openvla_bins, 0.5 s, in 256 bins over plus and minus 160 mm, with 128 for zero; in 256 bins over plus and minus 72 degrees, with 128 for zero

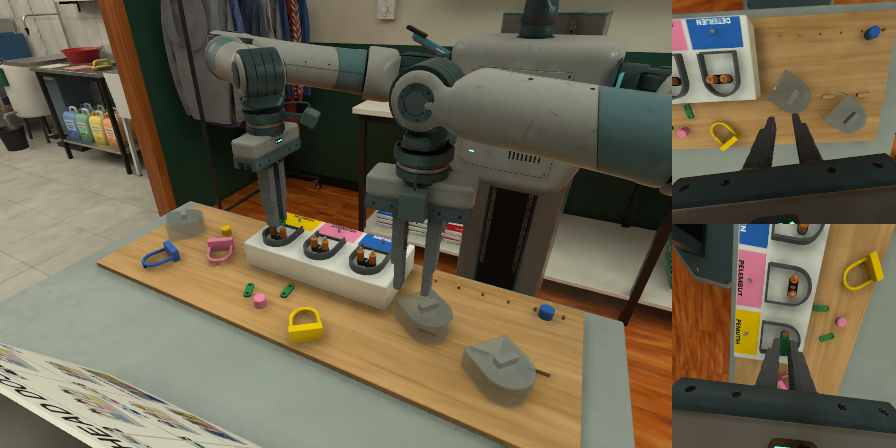R -113 -14 748, 3 86 50, -48 45 -75, 13. L 109 82 563, 3 86 50, 92 18 -36, 28. Camera 1327, -3 -86 -50

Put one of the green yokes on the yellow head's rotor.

128 135 133 128 128 128 13 128 128 128 128 128 128 55
